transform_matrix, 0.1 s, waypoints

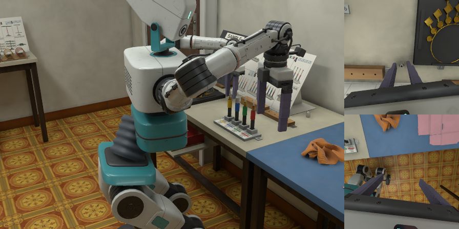R 306 -405 243, 0 0 -100, 0 -100 0, 128. L 498 368 29, 0 0 -100, -42 91 0, 36. Base. Camera -241 -1393 718, 22 90 -39, 97 -24 -2
right matrix: 1.000 0.001 0.000 0.306 0.001 -1.000 0.000 -0.405 0.000 0.000 -1.000 0.243; gripper: 0.128
left matrix: -0.909 -0.416 -0.004 0.498 -0.416 0.909 0.002 0.368 0.003 0.003 -1.000 0.029; gripper: 0.036
base: 0.000 0.000 0.000

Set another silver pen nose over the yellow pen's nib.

right matrix: 1.000 0.001 0.000 0.307 0.001 -1.000 0.000 -0.404 0.000 0.000 -1.000 0.242
left matrix: -0.912 -0.411 0.000 0.498 -0.411 0.912 0.004 0.368 -0.002 0.004 -1.000 0.019; gripper: 0.029
